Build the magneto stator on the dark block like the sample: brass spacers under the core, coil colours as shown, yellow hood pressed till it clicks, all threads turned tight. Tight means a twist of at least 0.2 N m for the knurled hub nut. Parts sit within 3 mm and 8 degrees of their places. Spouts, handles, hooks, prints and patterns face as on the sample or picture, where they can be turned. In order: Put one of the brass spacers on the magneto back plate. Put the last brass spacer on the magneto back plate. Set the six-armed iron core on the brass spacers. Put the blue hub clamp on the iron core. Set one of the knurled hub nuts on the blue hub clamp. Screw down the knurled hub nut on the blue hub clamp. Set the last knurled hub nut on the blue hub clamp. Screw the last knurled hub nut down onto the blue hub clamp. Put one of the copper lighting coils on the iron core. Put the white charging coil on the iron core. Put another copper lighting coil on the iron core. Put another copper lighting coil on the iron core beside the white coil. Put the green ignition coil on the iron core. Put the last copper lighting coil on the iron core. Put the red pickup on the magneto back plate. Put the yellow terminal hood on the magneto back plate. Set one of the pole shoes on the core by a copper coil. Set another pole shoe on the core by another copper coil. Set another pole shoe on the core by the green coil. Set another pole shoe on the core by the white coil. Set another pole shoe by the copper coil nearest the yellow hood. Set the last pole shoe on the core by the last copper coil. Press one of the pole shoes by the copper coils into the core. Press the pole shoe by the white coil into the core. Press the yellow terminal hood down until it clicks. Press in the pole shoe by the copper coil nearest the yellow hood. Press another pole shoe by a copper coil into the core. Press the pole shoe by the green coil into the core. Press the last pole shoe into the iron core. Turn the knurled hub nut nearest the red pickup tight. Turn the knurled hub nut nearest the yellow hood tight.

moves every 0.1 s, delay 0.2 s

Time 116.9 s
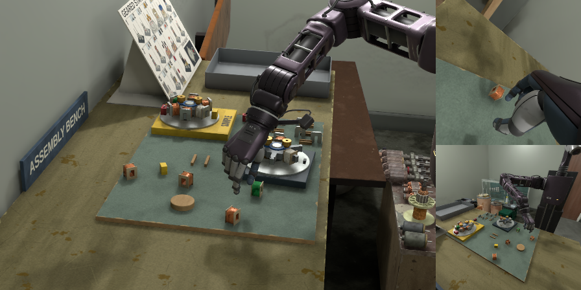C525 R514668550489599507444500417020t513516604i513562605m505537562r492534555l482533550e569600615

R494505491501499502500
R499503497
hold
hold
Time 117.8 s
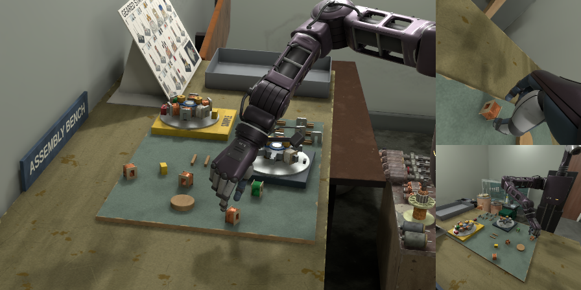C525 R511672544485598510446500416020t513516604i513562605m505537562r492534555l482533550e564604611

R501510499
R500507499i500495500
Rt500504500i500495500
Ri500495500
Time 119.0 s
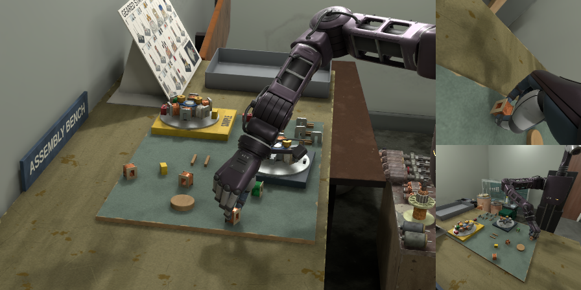C525 R512677544485598510446500416010t513522604i513554605m505537560r492534553l483533548e563608611

R507492536500484499500
R505492541500481500500m500500497r500500498l500500498e528504520
R507492545500478500500e534520522
R510493551500475500500m500500498r500500498l500501498e529518517
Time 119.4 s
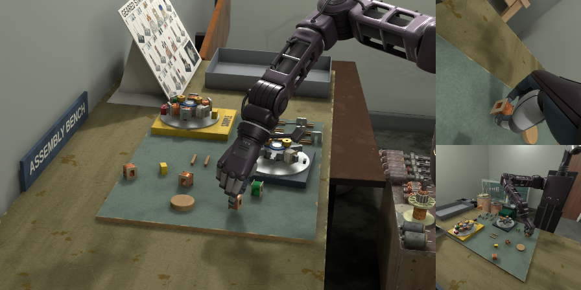C525 R514674555484598508460501408010t513523604i513554605m505537557r492533551l483533546e568598615

R510491553500474500500e524511512
R509490552500474500500m500501498r499501498e515508507
R509491551500474500500e507506503
R507494546500477500500e498499499
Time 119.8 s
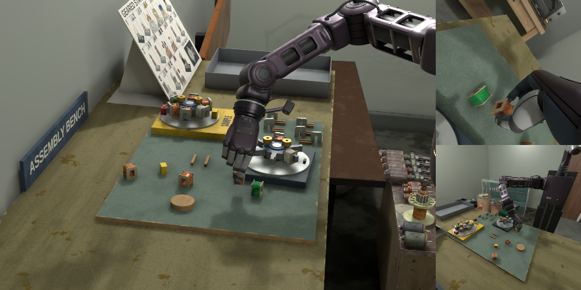C525 R517670577482598501495500400010t513523604i513554605m505537554r492533549l482534544e581605623

R505498533501483499500e494498497
R504502519501490499500
R504503507
R503500502501499500500
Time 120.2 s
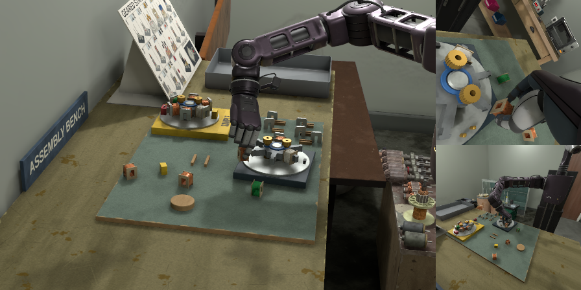C525 R519668593482598496521500402010t513523604i513554605m505538553r491534548l482534543e581605623

hold
hold
hold
hold
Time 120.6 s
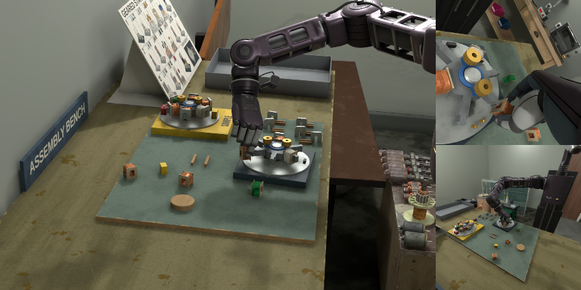C525 R520669595483598496525500403010t513523604i513554605m505538553r491534548l482534543e581606623

R501500500501499501500
R502500500501498501500
hold
R502500499
R503500499
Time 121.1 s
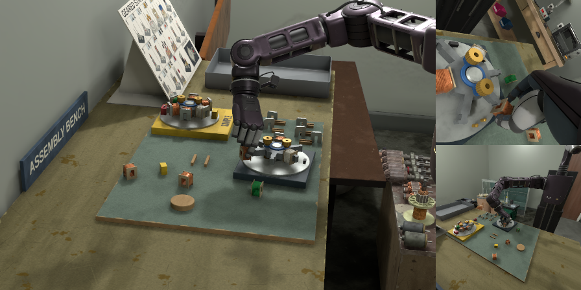C525 R520669596482598496527501404010t513523604i513554605m505538553r491534548l482534543e581606623

R504499500
R505499500
R506499500
R506500500
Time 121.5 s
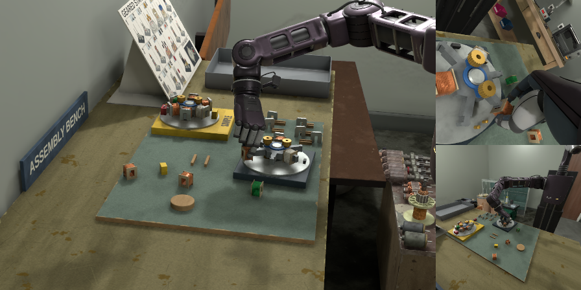C525 R521669596482598496527501404010t513523604i513554605m505538553r491534548l482534543e582606624

R506499500
R506499500
R506499501
R506499501
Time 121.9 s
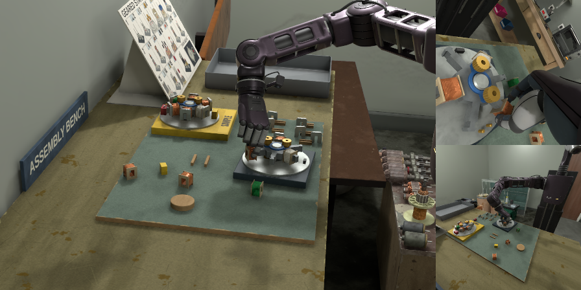C525 R523669596482598496527501404010t513523604i513554605m505538553r491534548l482534543e584606624

R506499500
R506499500
R506500500
R506500500
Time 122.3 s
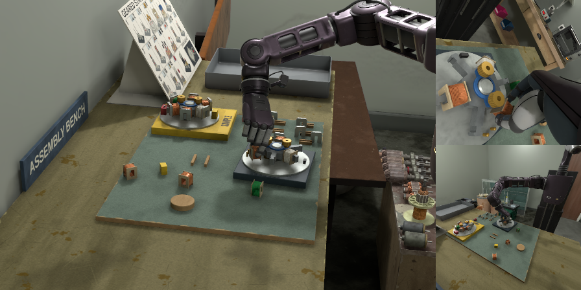C525 R525669597482598496527501404010t513523604i513554605m505538553r491534548l482534543e586605625

R506499500
R506499500
R506499501
hold
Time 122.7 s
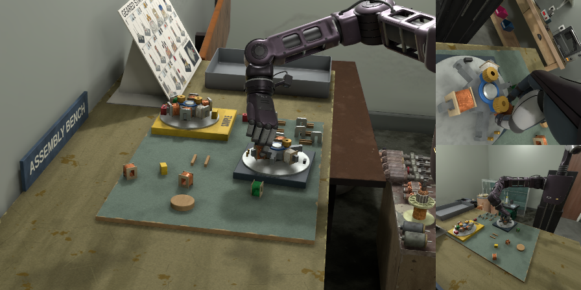C525 R528669598482598496527501404010t513523604i513554605m505538553r491534548l482534543e588605626

R500499499
hold
hold
hold
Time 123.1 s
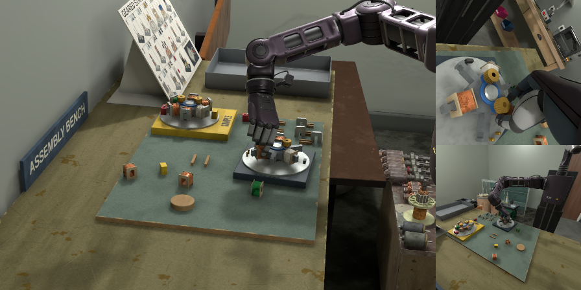C525 R528669598482598496527501404010t512523604i513554605m505538553r491534548l482534543e589605626

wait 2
R501500499t501511497i502488497r500501500l500501500
Rt501504499i501495499
Rt500499500i500501500r500499500l500499500
Rt500497500i500503500r500499500l500499500
Rt500495500i500505500
R501499499t500495500i500506500m500499504r500500502l501499502
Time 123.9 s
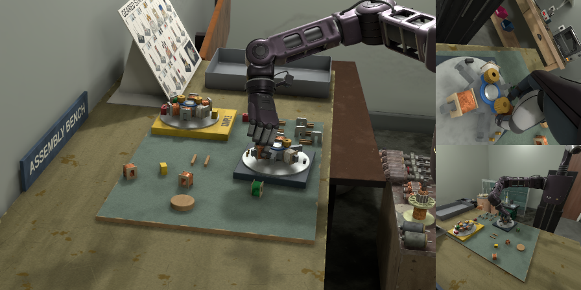C525 R528669598482598496527501404013t512522604i512556606m505538553r492534548l482534543e589605626

Rt500497500i500504500m500498506r500501504l501499504
Rm500499507r500500504
R500498499m500500505
R499491499500501500500m500501504r500500502l500500501
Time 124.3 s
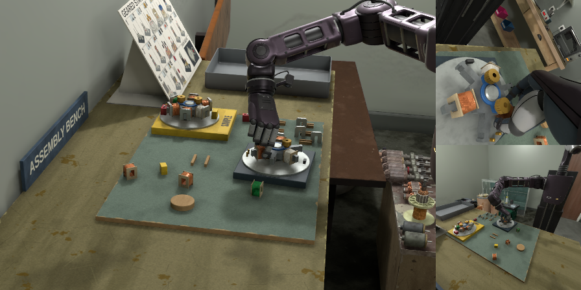C525 R528669598482598496527501404019t512517604i512562606m505536558r492534551l482533547e589605626

R495483498500503501500t501499500i500501500m500500502r500500502l500500501
R481484496499511502500l500500501
R464491493499520503500m500500501r500500502l500500501
R451499491500527503500l500500502
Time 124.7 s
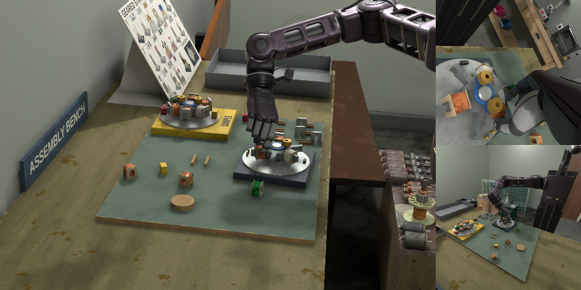C525 R525665598481598497521501402020t513516604i513562606m505536562r492534554l482533548e589604626

R446503491500530503500e476501490
R446504491500531504500r500500501e473498488
R445504491501531505500
R445504490502531505500
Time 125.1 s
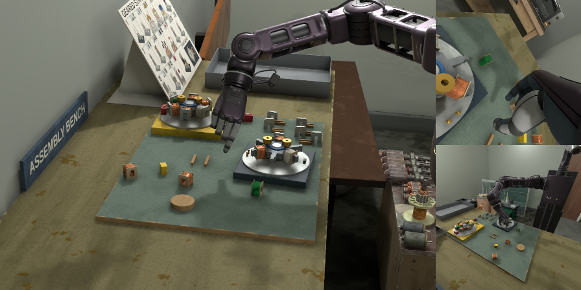C525 R507665595478598504486501401021t513516604i513563606m505536562r492534555l482532550e582605623

R445506490502531504500
R445505490502531504500
R445505490503531504500e459490466
R446505491503531504500e456489458
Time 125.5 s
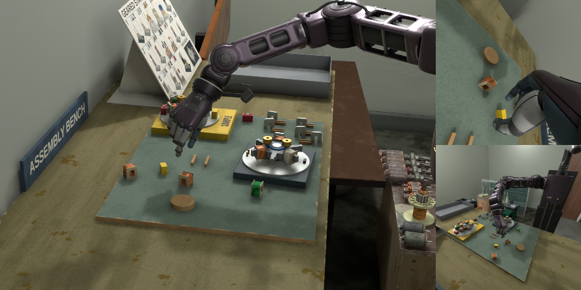C525 R485667591477596515446501416021t513516604i513563606m505536562r492534556l482533550e569604616

R448503492503529504500e457496452
R459503493503522503500
R472503494503515502500
R487504497502508501500
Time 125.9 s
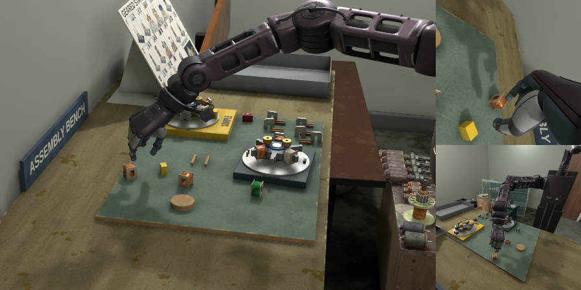C525 R464669588482595526417500444021t513516604i513563606m505537562r492534556l482533550e553601599

R496503499
R500502500
hold
hold
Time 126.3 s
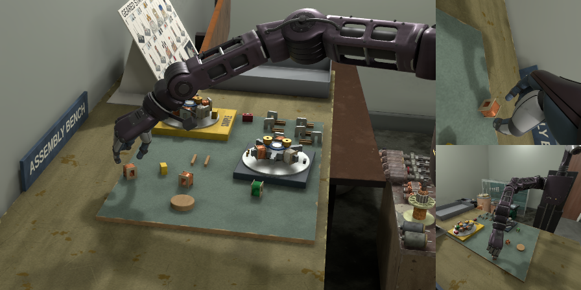C525 R458671587484594530412500453021t513516604i513563606m505537562r492534556l482533550e547604590

hold
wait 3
R502498499
hold
hold
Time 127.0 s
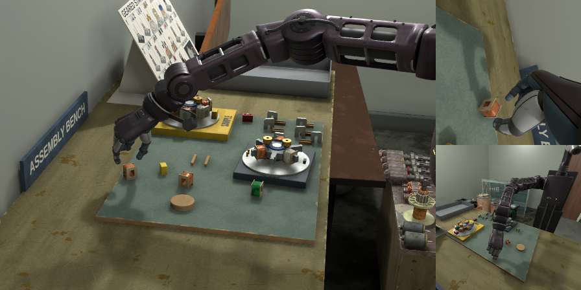C525 R458671587484594530412500453021t513516604i513563606m505537562r492534556l482533550e547604590

hold
R501504496
R501509494
R501512495
R500511498t500504501i500494500
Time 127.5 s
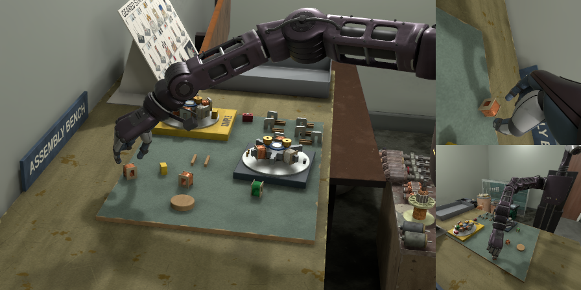C525 R459672586484594530412500453021t513516604i513563606m505537562r492534556l482533550e547605590

R501509499
R501506499t500505500i500494500
R501503499t499506500i500493500
Rt499506500i500494500
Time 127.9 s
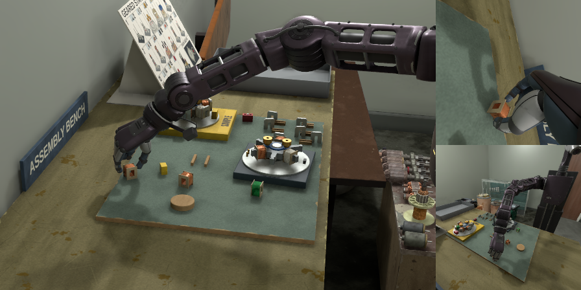C525 R459676586484594530412500453016t513519605i513559606m505537562r492534556l482533550e546608589

Rt500501500i500497500
Rt501506498i501493498m500500499r500500499
Rt501512496i502487495m500500497r500500497l501500498
Rt502516495i503484494
R501497499m500500497
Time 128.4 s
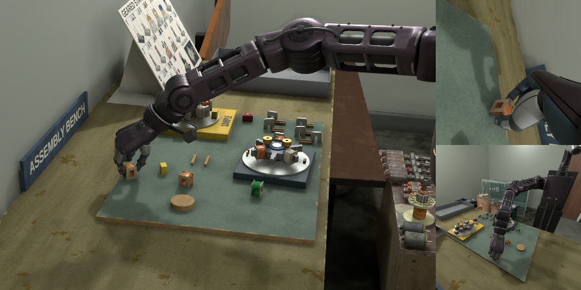C525 R459677586484594530412500453011t512522605i512555606m505537562r492534556l482533550e546608588

R501488499t502516495m500500497r500500498l501500498
R504478499500499501500r500500498
R518474502500494500500m500500497r500500498l500500498e517476527
R533476505500488500500e528476541
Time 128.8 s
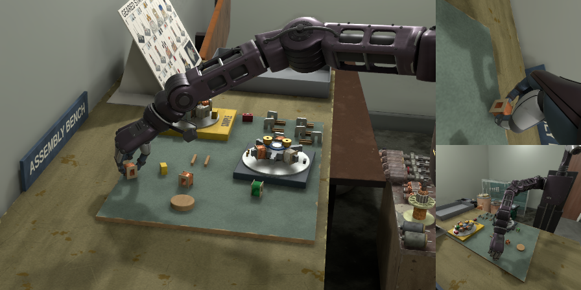C525 R459676586484594530412500453010t513522604i513554605m506537559r492534553l483533548e546607589

R547481508500482500500m500500497r500500498l500500498e540483550
R555486508500479500500e547491550
R559489508500477500500e551497546
R559490508500477500500m500501498r500501498l500501499
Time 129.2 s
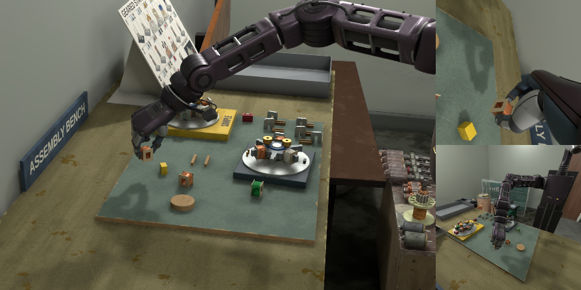C525 R470667588479594527420500440010t513523604i513554605m506537555r492533551l482533546e556598603

R559491509500477499500
R559491509500476499500
R559490509500476500500
R559490510500476500500
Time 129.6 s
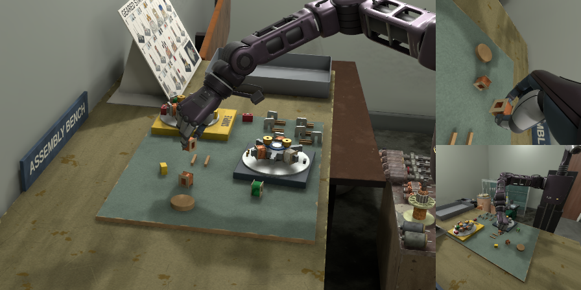C525 R493663592471594520442500418010t513523604i513554605m506538553r492534548l482533544e576598621

R559490510500477499500r499501499l500501499e549503514
R558491509500477499500e546502510
R558491509499477499500e545502507
R558491510499477499500e543503503
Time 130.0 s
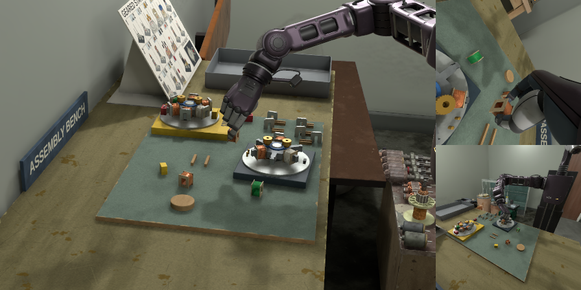C525 R516659597466594511471501404010t513523604i513554605m506538553r492535548l482534544e597601629

R558490510500476499500e542501501
R556492509500477500500
R547498508500480499500
R537506506500485499500
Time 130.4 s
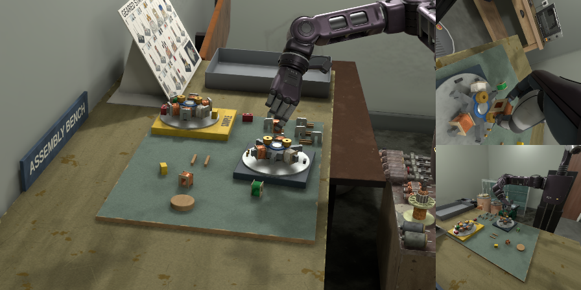C525 R539655602465594500503501400010t513523604i513554605m506538553r491535547l482535543e615601631

R522515503500491499500
R511521501500495499500
R503524500
R500524499
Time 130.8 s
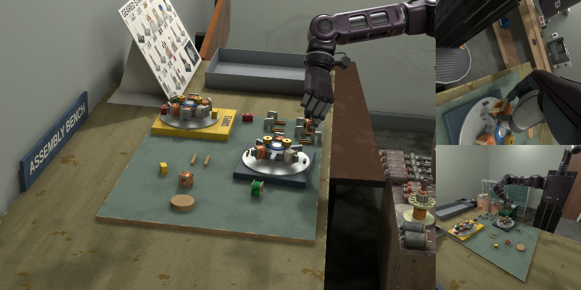C525 R555657604466594492524501403010t513523604i513554605m506538553r491535547l482535543e625602630

R500522499
R500518500
R499511499
R497504498
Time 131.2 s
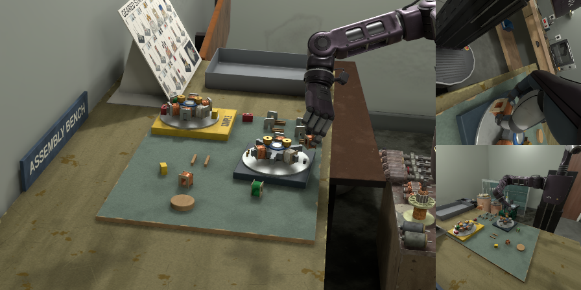C525 R555667605467594491526500403010t513523604i513554605m506538553r491535547l482535543e623603631

hold
hold
hold
hold
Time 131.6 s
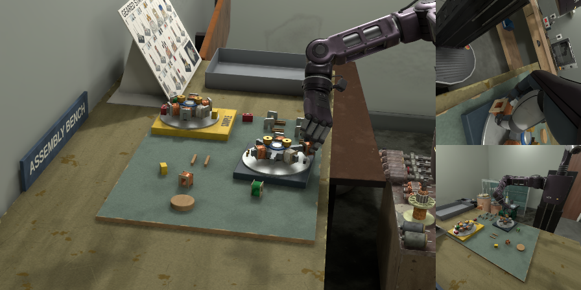C525 R555670604467594491526500403010t513523604i513554605m506538553r491535547l482535543e621604631

hold
hold
R499500499
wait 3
R499499500
R498498500499501501500t503515496r500501499l500501500
R498498500
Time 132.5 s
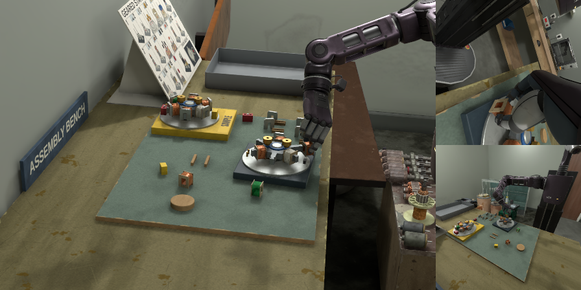C525 R554670604467594492526500403010t513523604i513554605m506538553r491535547l482535543e621604631

R498499499499501501500
R498499499
R498499498
R497499498
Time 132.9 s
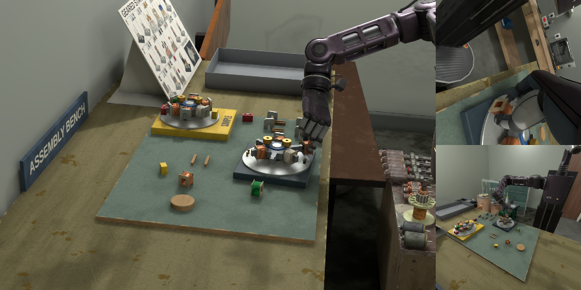C525 R554669605466593491525500403010t515522604i513554605m506538553r491536547l481535543e621604631

R495500498
R494500498t500516495
R494500498
R494499498
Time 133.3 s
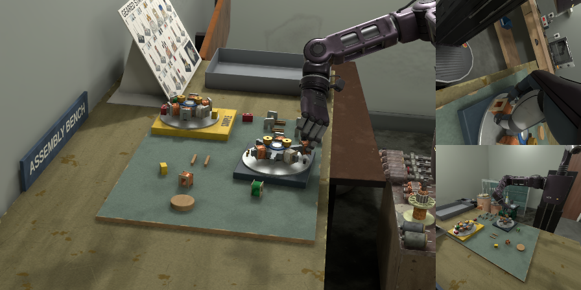C525 R553669604465593490525499403010t515523604i513554605m506538553r491536547l481536543e620604631

R494499498
R494499498
R500500499
hold
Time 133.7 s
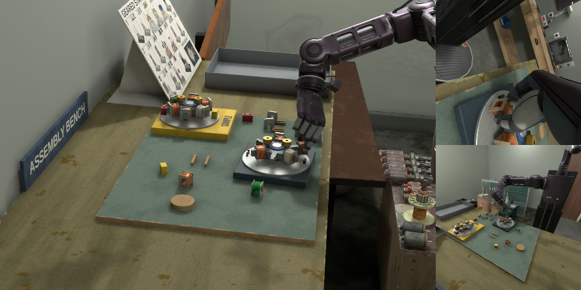C525 R551669604466593490525499403010t515523604i514554605m506538553r491536547l481536543e618604631

hold
hold
hold
hold
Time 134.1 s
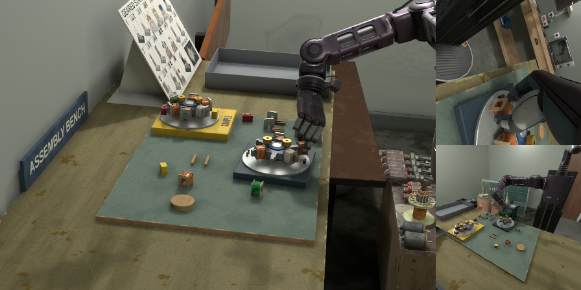C525 R551669604465593491525499403010t514523604i513554605m506538553r491536547l481536543e618604631

R501499499
R502499499
R502500500
hold
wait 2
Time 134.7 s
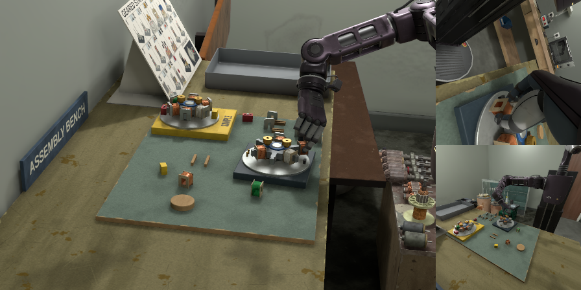C525 R551669604465593491525499403010t514523604i513554605m506538553r491536547l481536543e619604631

R500499499
hold
R500499498501499499500
R500500498501498499500
hold
R499500499
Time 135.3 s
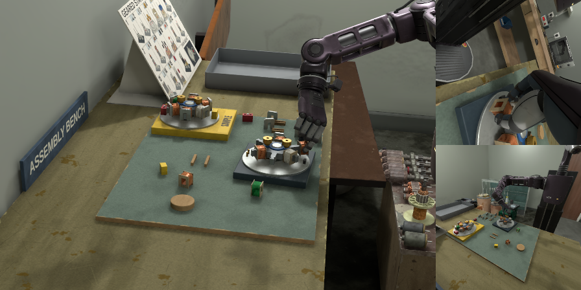C525 R552669604466594491525500403010t514523604i513554605m506538553r491536547l481536543e619604631

R498500498t500515496i502484495
R497500498
R496500498
R495500498
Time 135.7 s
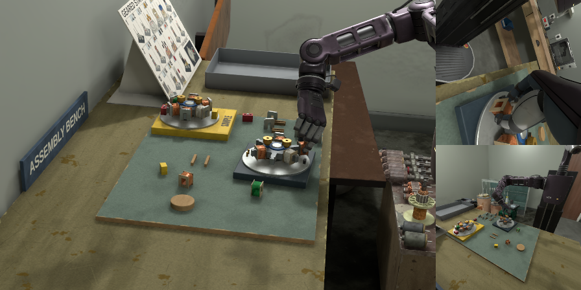C525 R551670604466594491526500404010t514523604i513554605m506538553r491536547l481536543e618604631

R495499498
R494499497
R494500497
R494500497
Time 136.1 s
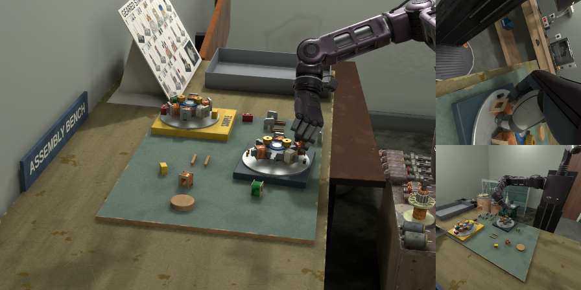C525 R549669603466594491526500403010t513522604i513554605m506538553r491536547l481536543e616604631

R495500498
R495500498
R494500498
R494500498
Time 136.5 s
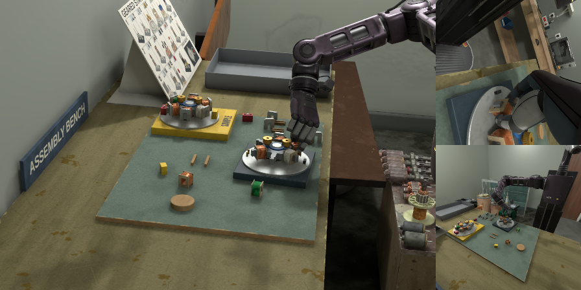C525 R547670603466594491526500404010t513522604i513553605m506538552r491536547l481536543e614604631

hold
R500500499
hold
R500500499
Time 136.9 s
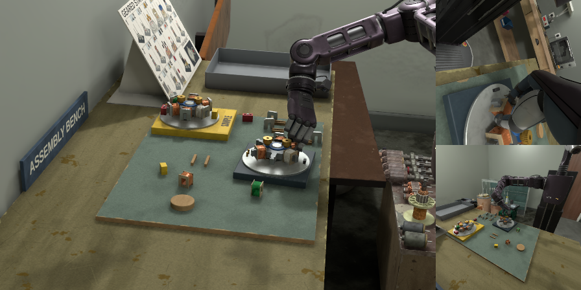C525 R546669602466594491526500404010t514522604i513553605m506538552r491536547l481536543e613605631

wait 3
Rt500509498i501491498
Rt500501500i500499500
Rt500498500i500502500
Rt500496500i500504500
Rt500494500i500507500m500500502r500500501l500500501
Rm500500505r500499503l500498502
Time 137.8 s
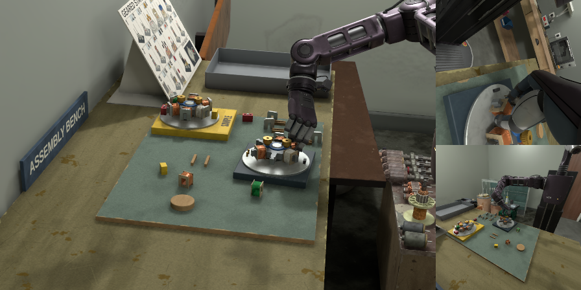C525 R546669602466594491526500404013t513521605i513555606m506538552r491536547l481536543e613605631

Rt500499500r500498506l501498505
Rm500500505r500499504l500499503
R500495499m500500504l501498503
R500485499t499501500m500499504r500500502l501499502
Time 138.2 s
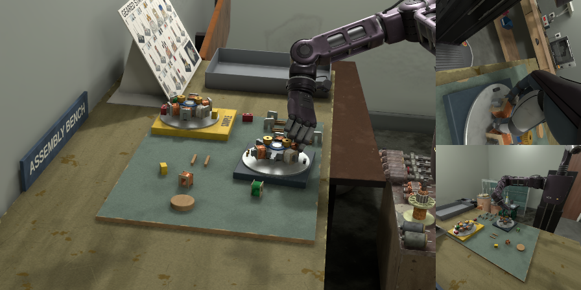C525 R546670602466594491526500404021t513516605i513562606m506538557r491534551l482534546e613605631

R498476496501502498500t499500500m500499503l501499502
R493473489502505494500
R485478480502510489500t500499500r500500502l500500501
R475491469502515482500
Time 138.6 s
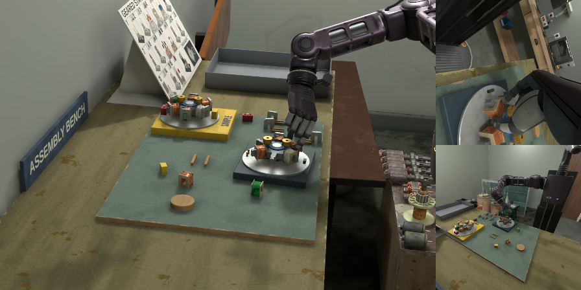C525 R546664602467594491525500403019t513517605i513562606m506537561r491534553l482532549e614604631

R469502463502519477500
R467508460501520475500l500500501e442498490
R468508461499521475500e443499485
R469508462497521476500e445502481
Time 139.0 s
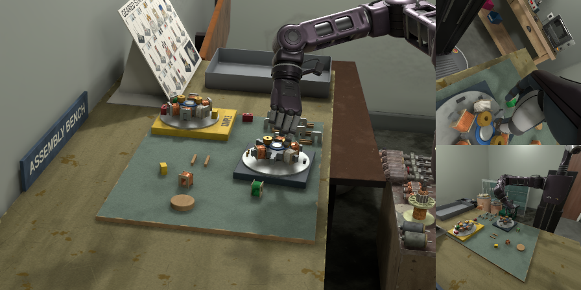C525 R538660591488599499507500400020t513517605i513562606m506536562r491534555l482532549e601602630

R472510466496519478500e453504480
R478512472496515483500
R485515480496511488500
R493517490498506494500
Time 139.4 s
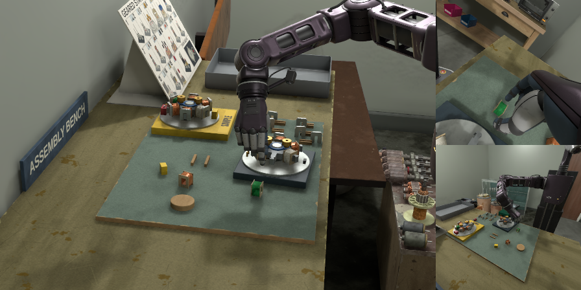C525 R527664576522597495479500402020t513517605i513562606m506536562r491534555l482532550e579603622

R498515497
R501509499
R501504499
hold
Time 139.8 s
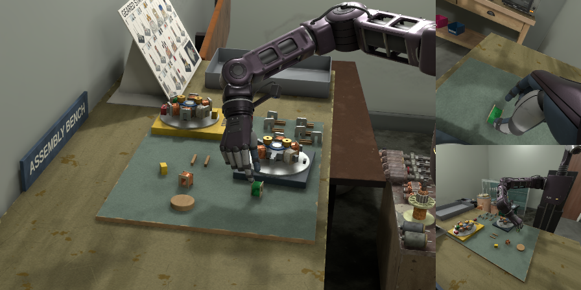C525 R523670571533594490469501405020t513517605i513562606m506536562r491534555l482532550e572607618

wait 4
R501499499
hold
hold
R505503498
R507507497499499500500
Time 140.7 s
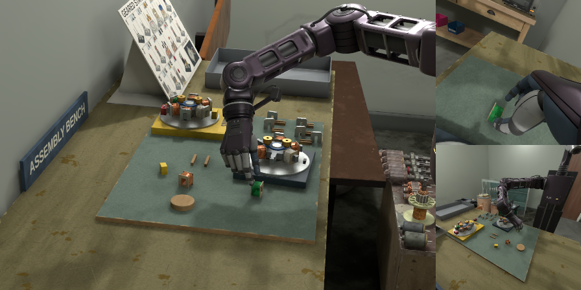C525 R523671571532594490469500405020t513517605i513562606m506536562r491534555l482532550e572607618

R506510497
R503511498t500506500i500493500
R501510499
R500507499i500493500
